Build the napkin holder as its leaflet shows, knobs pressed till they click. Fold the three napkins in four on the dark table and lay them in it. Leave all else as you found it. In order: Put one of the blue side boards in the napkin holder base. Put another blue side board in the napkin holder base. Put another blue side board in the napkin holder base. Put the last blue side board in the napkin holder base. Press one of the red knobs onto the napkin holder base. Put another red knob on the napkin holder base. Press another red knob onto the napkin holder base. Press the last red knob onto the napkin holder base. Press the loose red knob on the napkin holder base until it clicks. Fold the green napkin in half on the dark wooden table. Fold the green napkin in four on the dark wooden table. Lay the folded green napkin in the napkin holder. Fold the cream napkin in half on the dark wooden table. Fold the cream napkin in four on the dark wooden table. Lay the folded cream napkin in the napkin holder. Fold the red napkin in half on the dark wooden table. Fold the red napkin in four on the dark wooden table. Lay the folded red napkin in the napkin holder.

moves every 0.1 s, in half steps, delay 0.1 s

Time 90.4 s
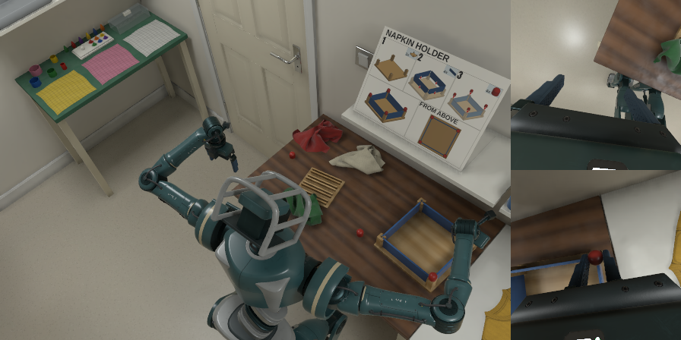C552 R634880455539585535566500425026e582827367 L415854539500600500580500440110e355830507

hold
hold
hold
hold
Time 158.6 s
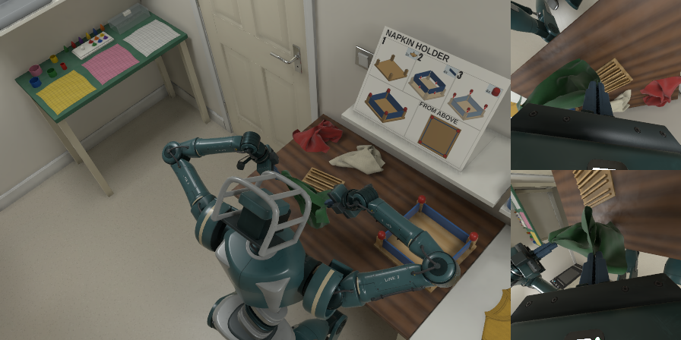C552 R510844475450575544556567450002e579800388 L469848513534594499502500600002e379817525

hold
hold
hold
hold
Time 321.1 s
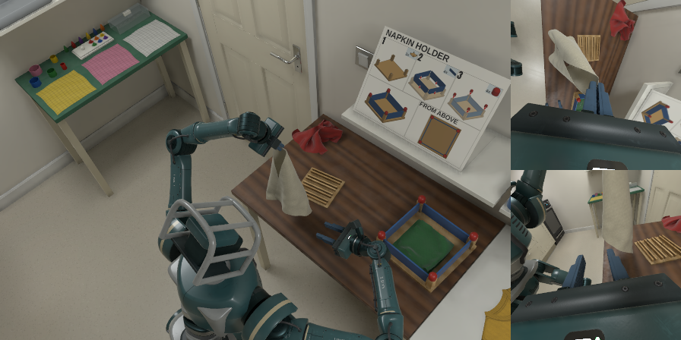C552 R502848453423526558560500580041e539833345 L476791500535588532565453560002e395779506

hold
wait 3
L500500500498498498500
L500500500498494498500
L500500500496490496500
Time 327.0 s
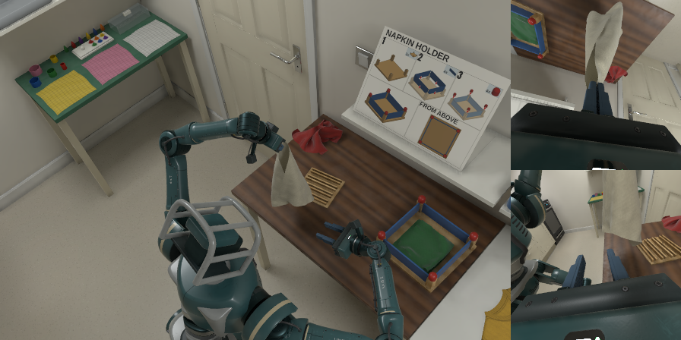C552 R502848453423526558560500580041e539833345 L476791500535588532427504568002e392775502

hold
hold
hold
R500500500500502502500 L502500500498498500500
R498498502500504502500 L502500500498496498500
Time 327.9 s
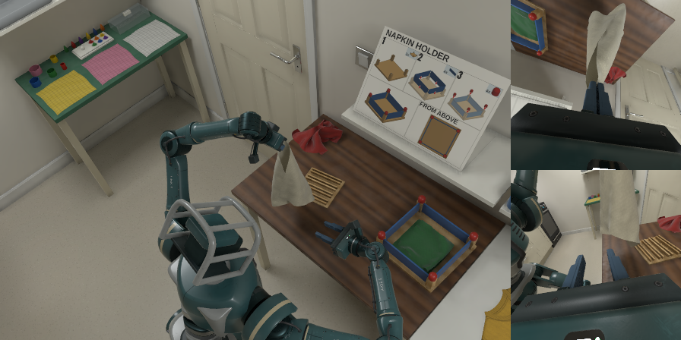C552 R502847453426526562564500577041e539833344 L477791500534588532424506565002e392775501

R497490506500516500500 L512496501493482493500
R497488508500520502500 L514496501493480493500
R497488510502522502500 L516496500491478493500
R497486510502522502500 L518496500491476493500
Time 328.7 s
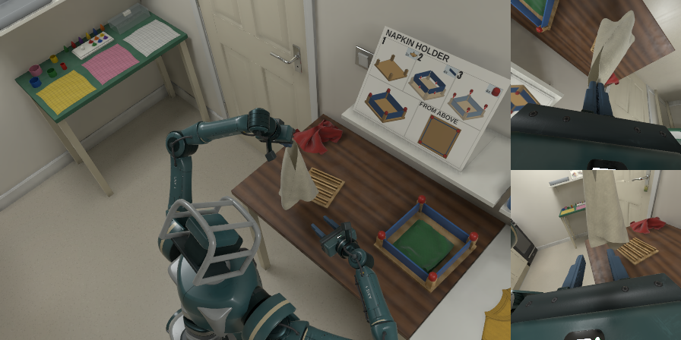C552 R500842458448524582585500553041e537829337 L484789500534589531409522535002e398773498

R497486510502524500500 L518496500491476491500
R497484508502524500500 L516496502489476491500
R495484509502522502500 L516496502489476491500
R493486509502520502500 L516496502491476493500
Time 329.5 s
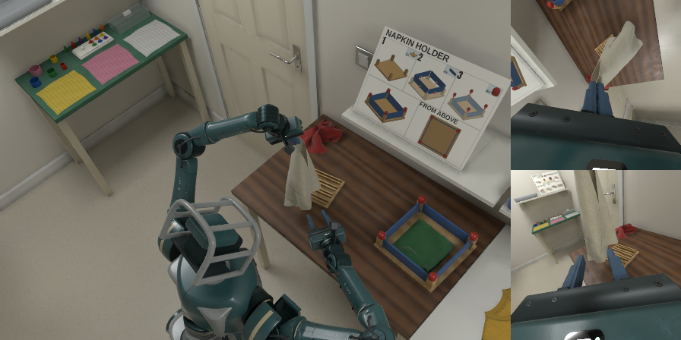C552 R499836461475521595597500525041e532802340 L490788501533589531406535500002e405772495

R502496502500510500500 L506498501496490496500
R498496502502508500500 L504498500498494498500
R498498502e497492506 L504500500500496498500
R500500500500502500500e502504500 L502500500
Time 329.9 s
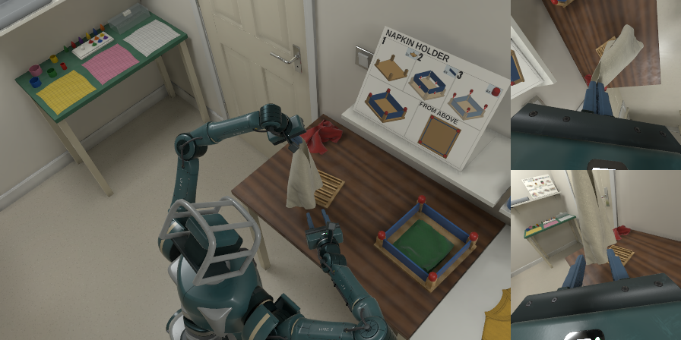C552 R499835462482520596598500518041e529794343 L492788501533589531407537493002e406771494

hold
R500500500
hold
hold
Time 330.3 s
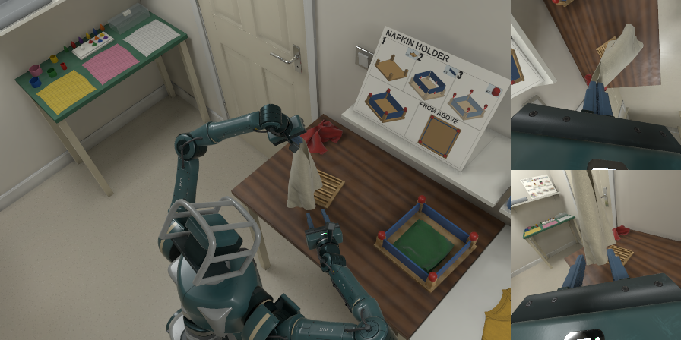C552 R499835462482521596598500518041e529794342 L492788501533589531407537493002e407771494

hold
hold
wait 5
R500496502
R500492504500500500497
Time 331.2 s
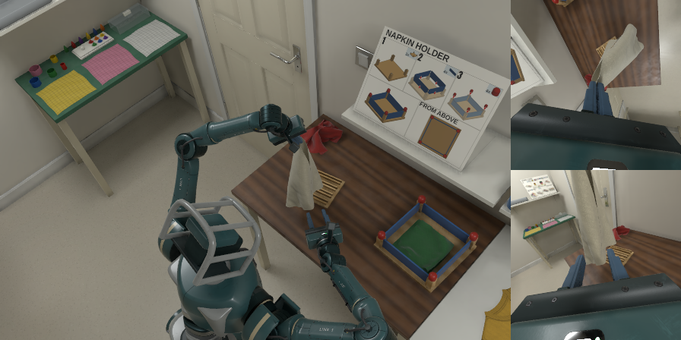C552 R499835462482521596598500518041e529794342 L492788501533589531407537493002e406771494

R501486506500498500500
R501482510
R503476512
R501472514502498500497
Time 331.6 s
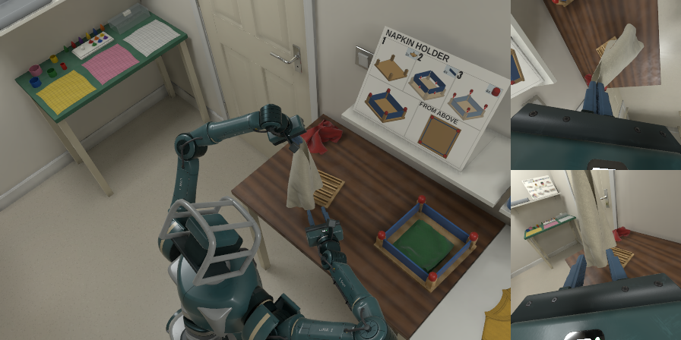C552 R499833463482521596598500519038e528794343 L492788501533589531407537493002e406771494

R502468516
R504468518502498500500
R504466518502496500500
R504468516
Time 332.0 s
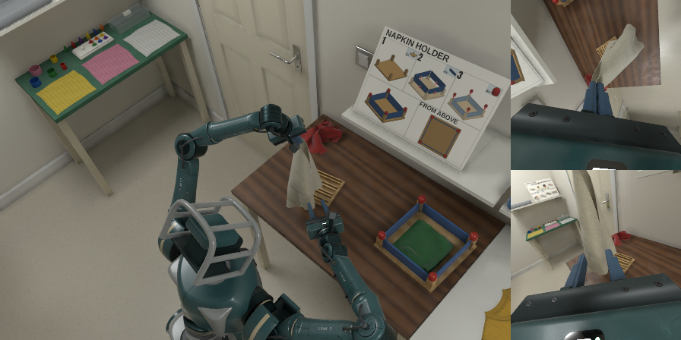C552 R500826467480520596598500520035e528792344 L492788501533589531407537493002e407771494

R504466516
R502466516502498500496
R502466516
R506468516500498502500
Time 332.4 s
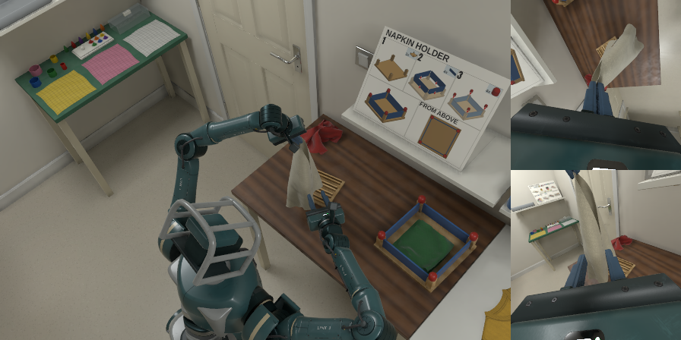C552 R500819470478519596598500522031e528791346 L492788501533589531407537493002e407771494

R504466518502496500500
R502468518502496500500
R503472514
R501476510
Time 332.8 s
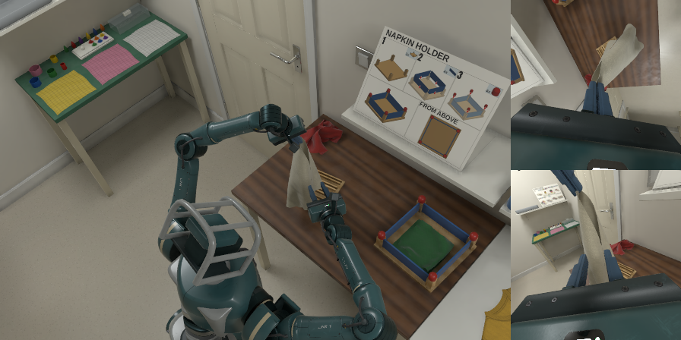C552 R501812474476518595597500524031e528791348 L492788501533589531407537493002e406771494

R501482508
R501488506502498500500
R500494504
R502498502
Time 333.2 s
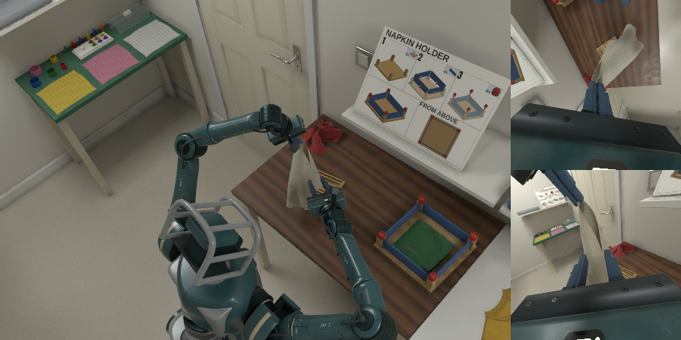C552 R501808476475518595597500525031e528790349 L492788501533589531407537493002e407771494

hold
hold
R500500502
R501498506498500500497
R499496512
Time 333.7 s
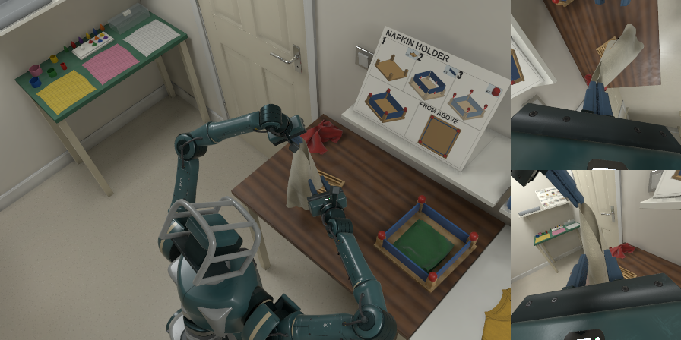C552 R501807476475517595597500525031e529791350 L492788501533589531407537493002e407771494

R498496518
R498496522498500500500
R499492526
R499492530498500498500
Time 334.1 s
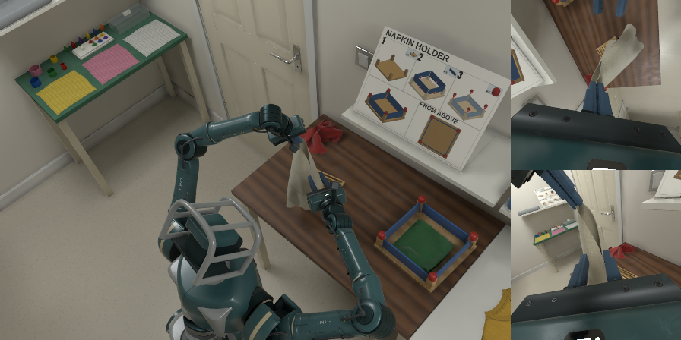C552 R501807480475519595597500525028e528789353 L492788501533589531407537493002e407771494

R499494532496500498500
R499494530
R497492530498500500497
R499492530498502500500
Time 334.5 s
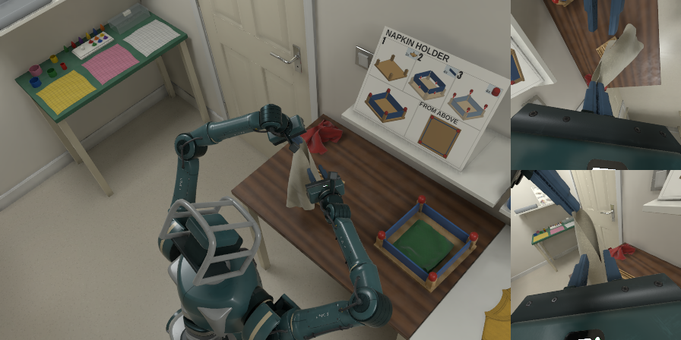C552 R501805486475521595597500526028e527786360 L492788501533589531407537493002e407771494

R499492530498502498500
R499492530498500498500
R497492530496500500500
R499492530496500500500
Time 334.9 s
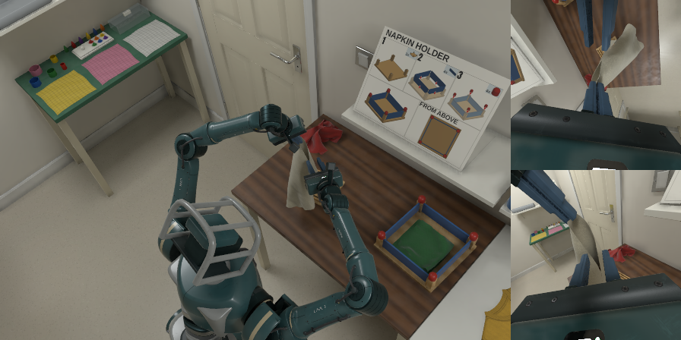C552 R500803493475523594597500525025e526784367 L492788501533589531407537493002e406771494

R499492530
R499494526498500498500
R498494522
R498494518
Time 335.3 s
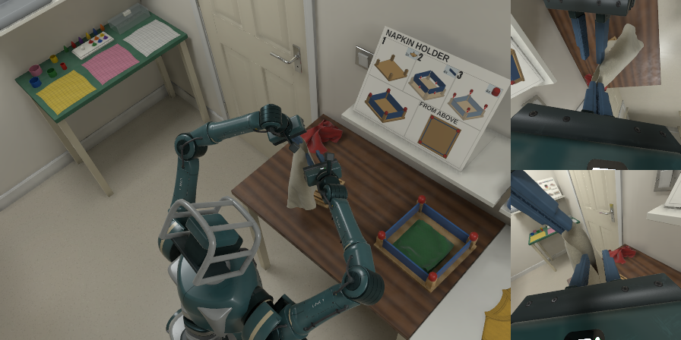C552 R500802499475525594597500525025e524783373 L492788501533589531407537493002e406771494

R499496512
R501498506
hold
R500500502498500500500
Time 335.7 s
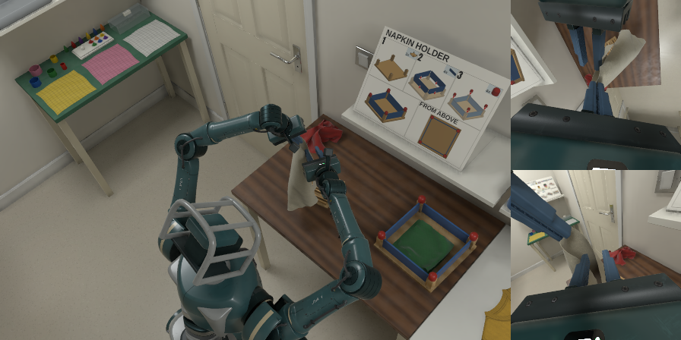C552 R500801502476525594597500525025e523782376 L492788501533589531407537493002e407771494

hold
hold
hold
hold
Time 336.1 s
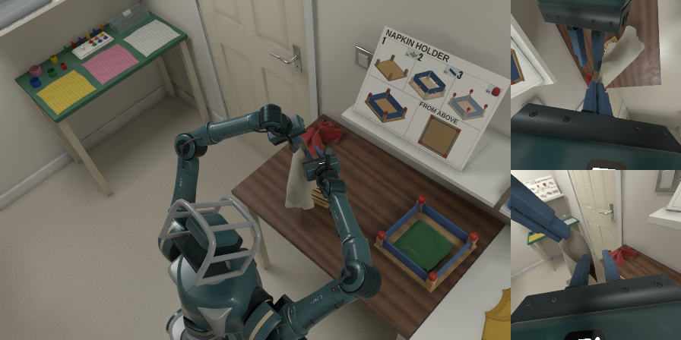C552 R500801502476526593597501525025e523782376 L492788501533589531407537493002e407771494

hold
hold
hold
hold
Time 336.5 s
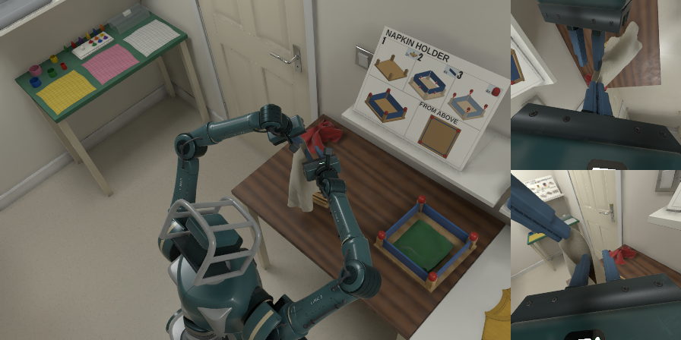C552 R500801502476526593597500525025e523782376 L492788501533589531407537493002e406771494

hold
hold
hold
hold
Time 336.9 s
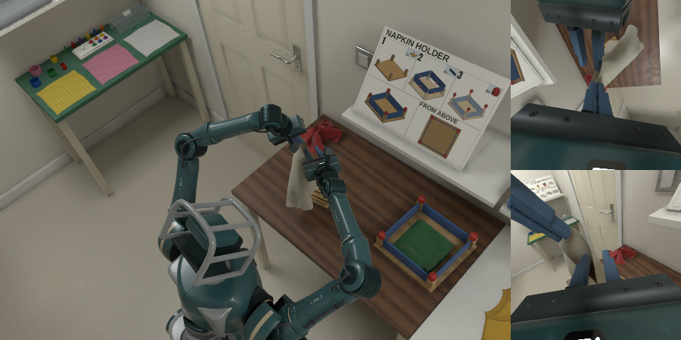C552 R500801502476526593597500525025e523782376 L492788501533589531407537493002e406771494

hold
R500502502
R499502506
R497502510
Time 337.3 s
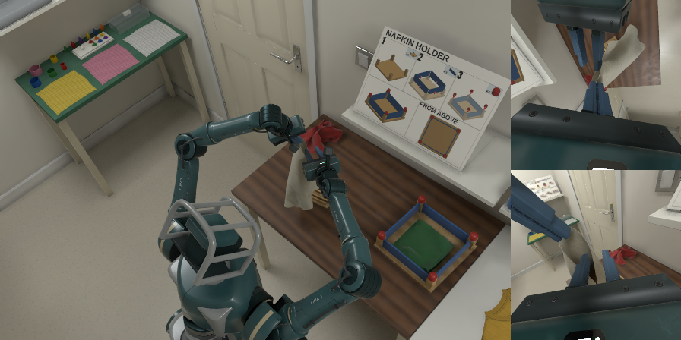C552 R500801502476526593597500525025e523782376 L492788501533589531407537493002e406771494

R495504515
R496506519
R494506521502500500500
R494506521
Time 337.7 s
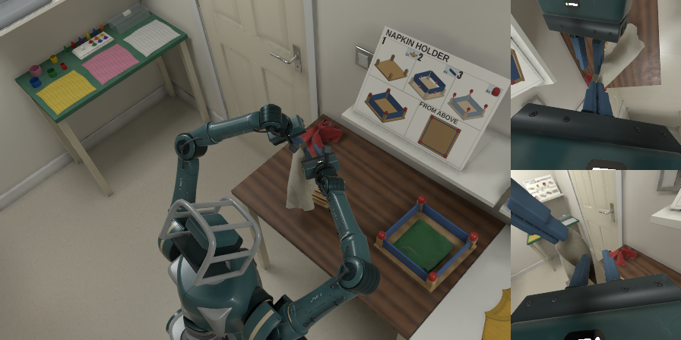C552 R499802505475526593597501525025e523783379 L492788501533589531407537493002e407771494

R494506521
R494504519
R495504515
R497502510
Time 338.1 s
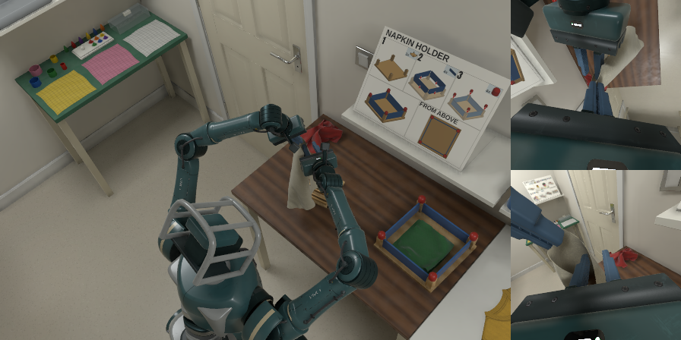C552 R497803510475526593597500525025e522783384 L492788501533589531407537493002e407771494

R499502506
hold
hold
R500500500
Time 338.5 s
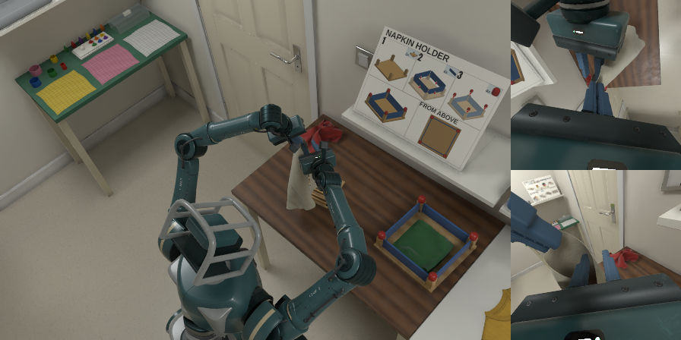C552 R497804511475525594597500525025e522784385 L492788501533589531407537493002e407771494

hold
hold
hold
hold
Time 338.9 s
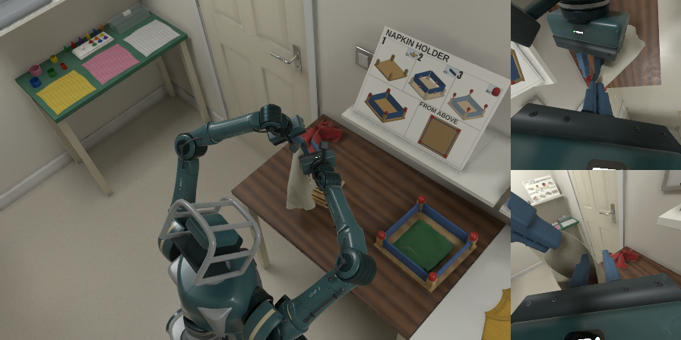C552 R497804511475525594597500525025e522784385 L492788501533589531407537493002e407771494

hold
hold
hold
hold
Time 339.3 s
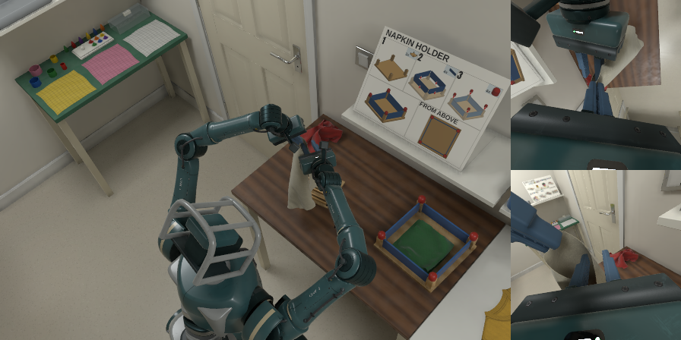C552 R497804511475525594597500525025e522784385 L492788501533589531407537493002e406771494

R500502500500502500497
R500506500500502500495
R500510498
R502516498502500500500
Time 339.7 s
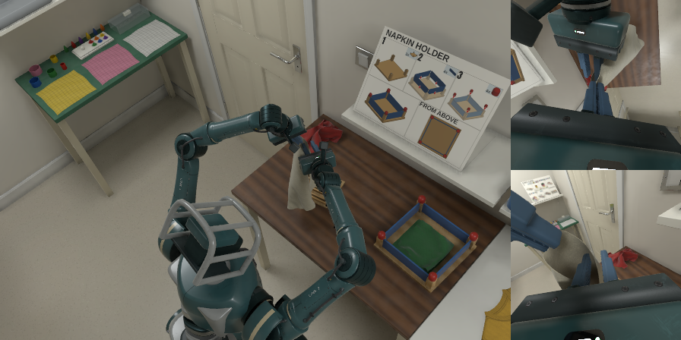C552 R497804511476525594597500525020e521783385 L492788501533589531407537493002e407771494

R502520496
R500522496502500500496
R500522496
R500522496
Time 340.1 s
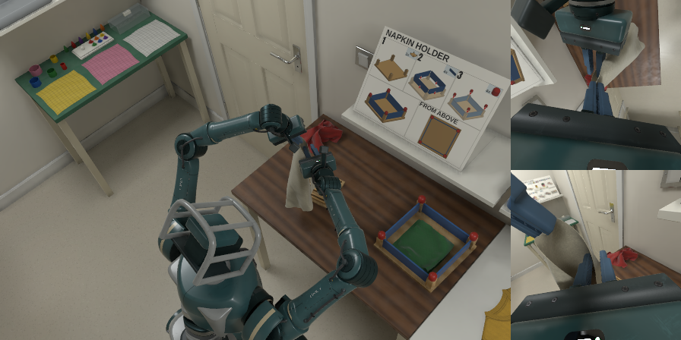C552 R497808511476524594597500525016e523785385 L492788501533589531407537493002e406771494

R500522496502500500500
R502522496
R502524496502500502500
R500522498
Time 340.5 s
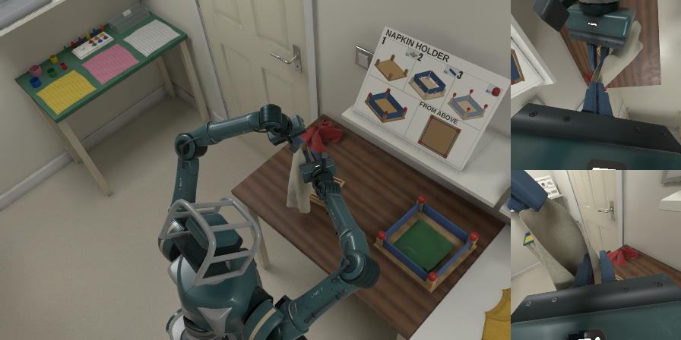C552 R497813510476523594597499525016e524787385 L492788501533589531407537493002e406771494

R500522498502500500500
R500522496502500500497
R500524496
R500522498502500500500
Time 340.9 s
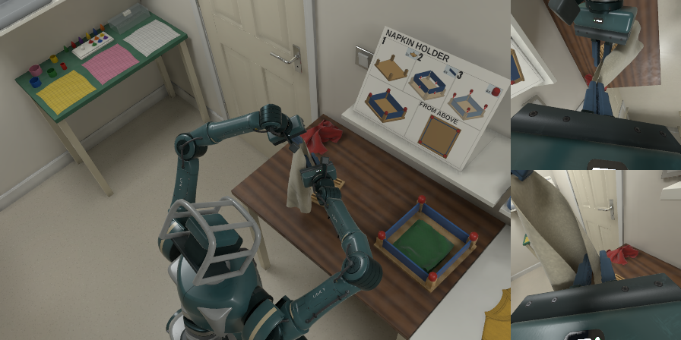C552 R497818509476522595597500524014e526789385 L492788501533589531407537493002e406771494

R500522498
R502524496502500502500
R502522496502500502500
R502522496
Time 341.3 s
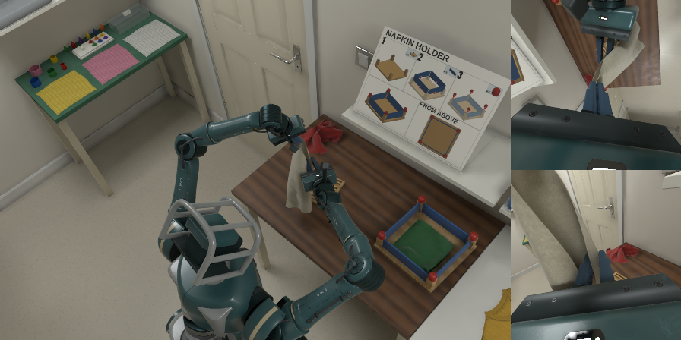C552 R497822508476520595597500524013e528792385 L492788501533589531407537493002e406771494

R500522498502500500500
R500524498504500500500
R500522498
R500516498
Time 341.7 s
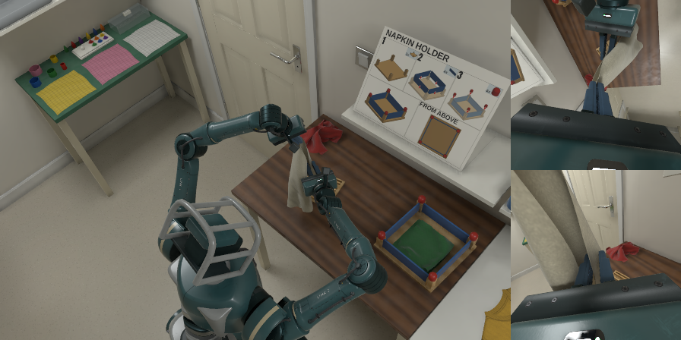C552 R497827508476518595597500524013e530796385 L492788501533589531407537493002e406771494

R500512498
hold
R502502500
R500502500
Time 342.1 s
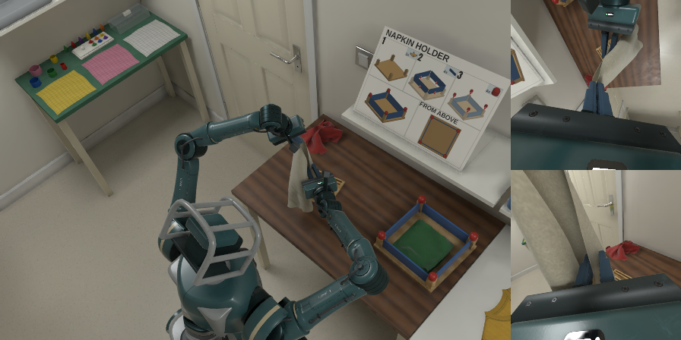C552 R497830507476518595597500525013e531798386 L492788501533589531407537493002e406771494

hold
hold
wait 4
R500502498
R500506498500498500500
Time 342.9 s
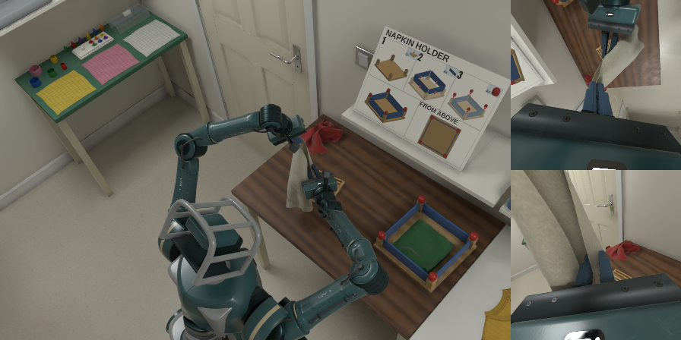C552 R497830507476518595597500525013e531798386 L492788501533589531407537493002e407771494

R502510496
R504514496500498500500
R501518494498496500500
R499522494498496500500
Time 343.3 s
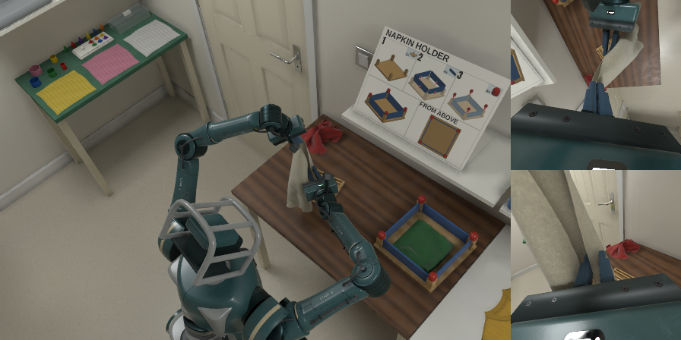C552 R498832507475518595597500526013e532800385 L492788501533589531407537493002e407771494

R501524494498496500500
R501524494498496500500
R501524494498496500500
R499524494498496498500
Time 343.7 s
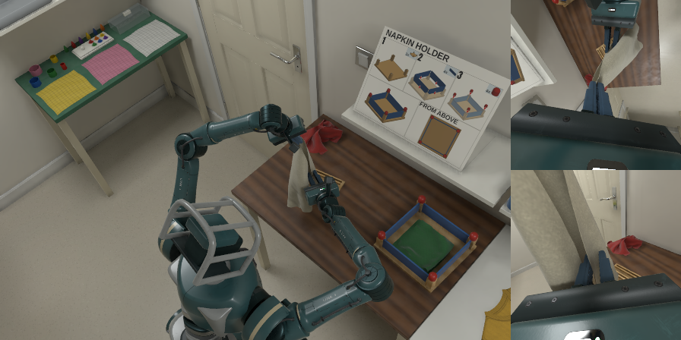C552 R498837505472519594596500529013e535806384 L492788501533589531407537493002e406771494

R499522494498496498500
R501522492498496500500
R501524492498496500500
R501524492498496500500
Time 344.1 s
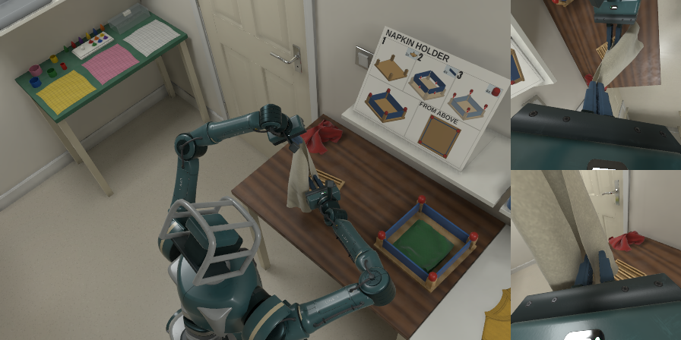C552 R498842504469521593595500532013e537811383 L492788501533589531407537493002e406771494

R501524494498496498500
R501522494
R499518494498498500500
R500516496496496500500
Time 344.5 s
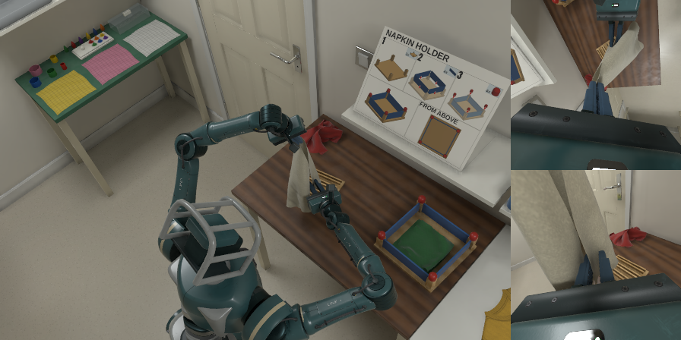C552 R498847502467522592594500534013e538816382 L492788501533589531407537493002e406771494

R500512498
R500508498
hold
hold
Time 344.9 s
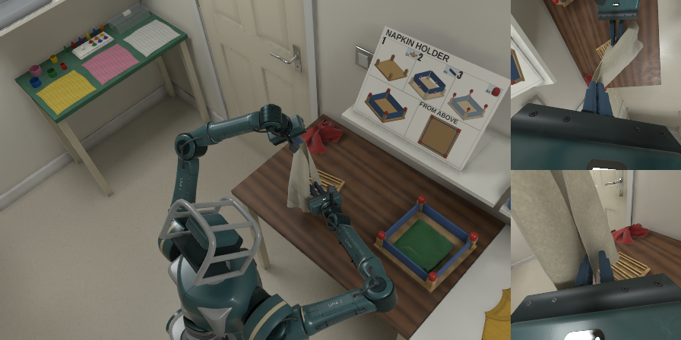C552 R498849502465524591593500535013e539819381 L492788501533589531407537493002e406771494

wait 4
R502502498
R502506496
R503512494
R503516492
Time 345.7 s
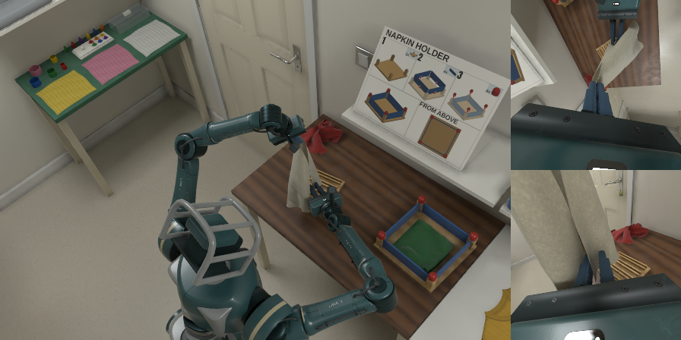C552 R498850501465524591594500535013e539819381 L492788501533589531407537493002e407771494

R503516490
R503514492500500500496
R501508494
R500504496500500500489
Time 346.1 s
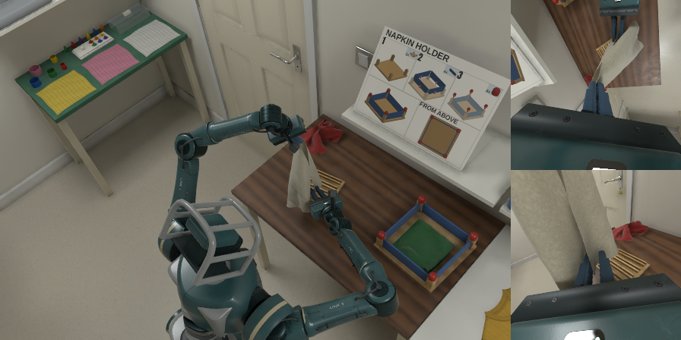C552 R499853499466524591594500535011e540822379 L492788501533589531407537493002e407771494

R498502498
R496502498
R496500498
hold
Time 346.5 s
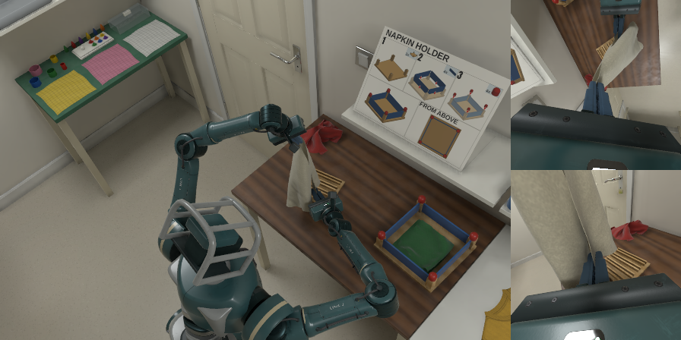C552 R498854499466524591594500535002e540822379 L492788501533589531407537493002e406771494

hold
hold
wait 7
R500498496 L500500500500502500500
R501496492498498498500 L498498500500506502500
